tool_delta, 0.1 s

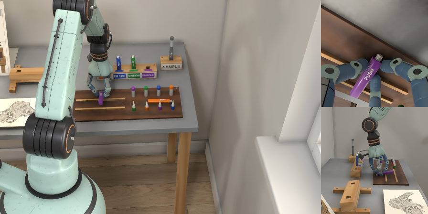R -213 1189 1284, 1 97 -23, 100 1 7, 20, tips 0 -19 147, 15 10 145, -14 10 146. Base. Camera 2015, 1 70 71, 100 -1 0

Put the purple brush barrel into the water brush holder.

R499502492500501500485t500505498i498497498m503497499
